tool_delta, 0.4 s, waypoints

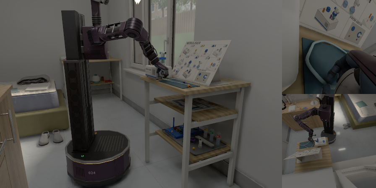R 147 222 1289, 0 100 -1, 97 0 -26, 0, tips 14 26 91, 17 41 92, 5 37 54, -9 35 48, -18 35 44. Base. Camera 1024, 0 25 97, 100 1 0

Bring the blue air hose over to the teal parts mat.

R499501514500500500509t500493501i498517500m500497504r500499505l500499502 B500501500
